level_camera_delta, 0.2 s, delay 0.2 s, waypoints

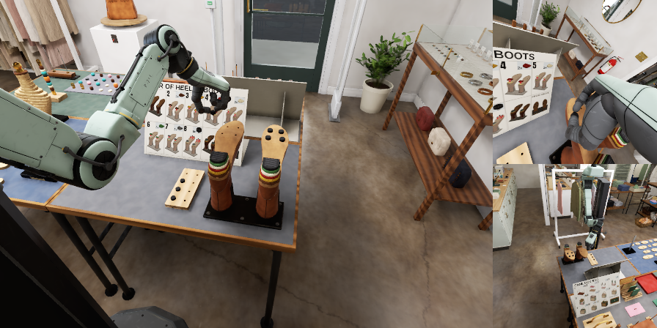R -100 433 759, 0 100 0, 92 0 39, 4, tips 22 37 129, 25 68 132, 8 54 76, -14 52 67. Base. Camera 714, 0 65 76, 100 -1 0

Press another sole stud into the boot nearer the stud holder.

R560510490501494499496t501510496i502491495m500499501r500500500 B500500500
